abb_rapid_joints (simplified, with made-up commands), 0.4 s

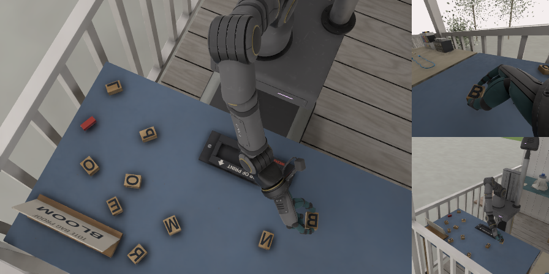R joints 6 47 26 117 -57 -34 69, 442 288 70, -22 74 -64, 96 29 1, 22, tips 13 15 104, 12 62 105, 5 37 53. Torso joints 566. Base. Camera 719 148 1301, -28 -14 -95, -42 91 -1
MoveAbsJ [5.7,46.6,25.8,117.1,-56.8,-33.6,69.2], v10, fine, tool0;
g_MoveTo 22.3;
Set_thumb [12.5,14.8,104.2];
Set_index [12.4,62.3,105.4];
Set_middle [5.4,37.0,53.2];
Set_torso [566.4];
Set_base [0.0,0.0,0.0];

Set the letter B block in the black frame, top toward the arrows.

MoveAbsJ [-1.2,39.7,19.3,125.3,-6.1,-44.5,53.1], v200, fine, tool0;
g_MoveTo 7.5;
Set_thumb [12.9,26.5,102.4];
Set_index [13.7,50.6,103.4];
Set_middle [5.4,37.0,53.0];
Set_base [0.1,0.0,0.0];
